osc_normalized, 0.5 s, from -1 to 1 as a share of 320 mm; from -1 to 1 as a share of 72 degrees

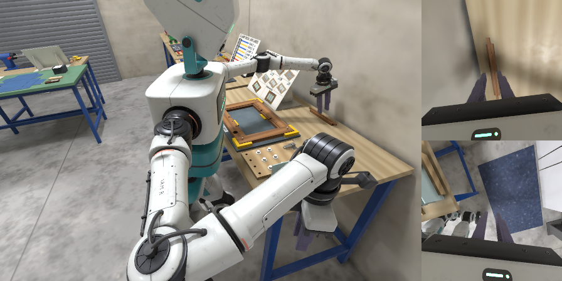R 371 -365 134, 0 0 -100, 0 -100 0, 24. L 643 480 41, 22 11 -97, -87 -42 -25, 32. Base. Camera 243 -660 629, -18 79 -58, 98 17 -7

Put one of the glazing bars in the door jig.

[0.000, 0.000, 0.000, 0.000, 0.000, 0.000, 0.63, 0.002, 0.002, -0.016, 0.000, 0.000, -0.006, 0.50, 0.000, 0.000, 0.000]
